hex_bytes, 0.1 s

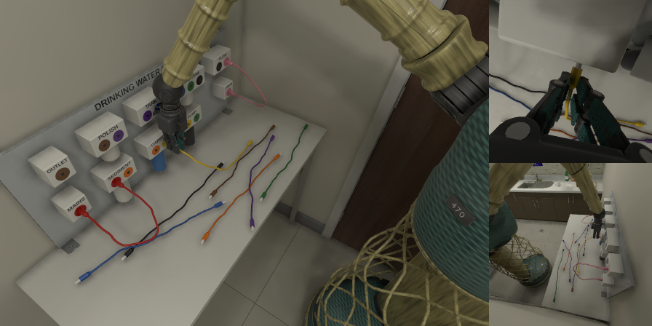R -209 701 741, -5 100 4, 54 -1 84, 13. Base. Camera 867, 3 72 69, 100 -4 0

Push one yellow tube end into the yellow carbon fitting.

83480580F7FE86F7F4FEE800800800
